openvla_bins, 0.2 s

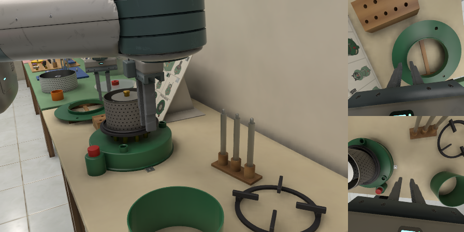R -63 17 782, 4 93 38, 42 33 -85, 28. L -297 -81 1377, 5 93 37, -96 14 -24, 26. Base. Camera 1274, -5 -93 -37

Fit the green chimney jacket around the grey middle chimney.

138 151 99 129 139 132 55 128 128 128 128 128 128 53 128 128 128
